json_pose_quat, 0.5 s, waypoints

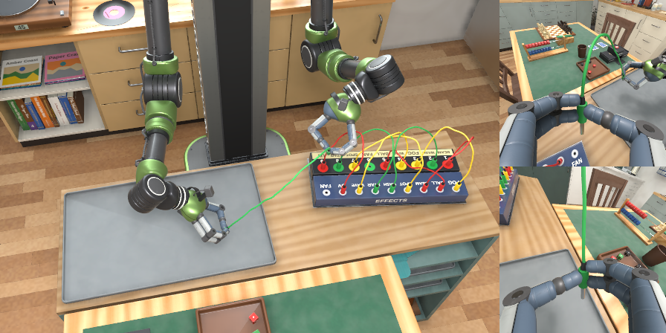R 630 -146 138, 54 65 -53, 84 -40 37, 4, tips 0 -9 126, 12 12 130, -12 11 131. L 551 127 301, 69 -46 -56, -57 -82 -2, 4, tips 0 10 125, 12 -11 130, -12 -11 130. Base. Camera 1243 -205 1269, -58 11 -81, 20 98 0
{"right": {"position": [0.630, -0.146, 0.138], "rotation": [0.103, -0.689, -0.540, -0.473], "gripper": 0.004, "thumb": [0.000, -0.009, 0.126], "index": [0.012, 0.012, 0.130], "middle": [-0.012, 0.011, 0.131]}, "left": {"position": [0.551, 0.127, 0.301], "rotation": [0.132, 0.840, -0.270, 0.452], "gripper": 0.004, "thumb": [0.000, 0.010, 0.125], "index": [0.012, -0.011, 0.130], "middle": [-0.012, -0.011, 0.130]}, "base": [0.000, 0.000, 0.000]}

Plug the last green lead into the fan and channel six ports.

{"right": {"position": [0.559, -0.019, 0.211], "rotation": [0.272, -0.646, -0.457, -0.548], "gripper": 0.000, "thumb": [0.000, 0.007, 0.114], "index": [0.012, -0.005, 0.120], "middle": [-0.012, -0.006, 0.119]}, "left": {"position": [0.472, 0.255, 0.336], "rotation": [0.091, 0.768, -0.151, 0.616], "gripper": 0.000, "thumb": [0.000, -0.006, 0.114], "index": [0.012, 0.005, 0.120], "middle": [-0.012, 0.004, 0.120]}}
